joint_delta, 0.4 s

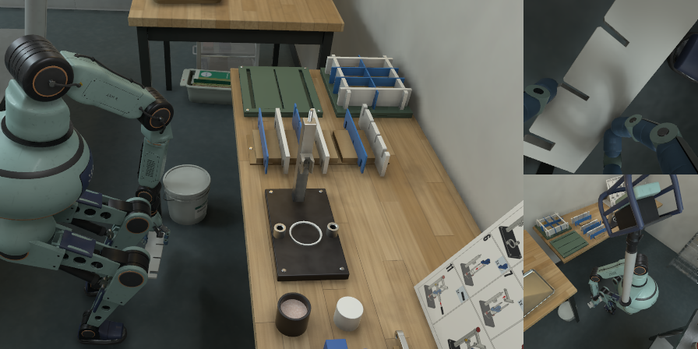R joints -34 112 66 -130 7 -15, 147 209 127, -8 -1 -100, -100 3 8, 46, tips 0 -62 146, -4 12 143, -16 11 142. Torso joints 110. Base. Camera 306 -1115 1556, 14 76 -64, 99 -12 7

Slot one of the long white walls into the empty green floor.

R501515481532498468485t500528498i494476489m506488494 B500500500
